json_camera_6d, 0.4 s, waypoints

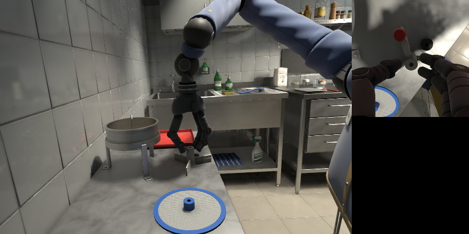R 46 96 716, 5 97 22, 90 -14 41, 32, tips 0 -28 176, 15 27 178, -15 27 178. Camera 1147, -5 -97 -22
{"arm": {"position": [0.046, 0.096, 0.716], "rotation": [-0.430, -0.182, 0.884, 0.901, -0.140, 0.410], "gripper": 0.032, "thumb": [0.000, -0.028, 0.176], "index": [0.015, 0.027, 0.178], "middle": [-0.015, 0.027, 0.178]}}

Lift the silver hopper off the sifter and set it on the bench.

{"arm": {"position": [0.035, 0.036, 0.706], "rotation": [-0.423, -0.183, 0.888, 0.905, -0.139, 0.402], "gripper": 0.021, "thumb": [0.000, -0.019, 0.175], "index": [0.015, 0.020, 0.177], "middle": [-0.015, 0.020, 0.177]}}
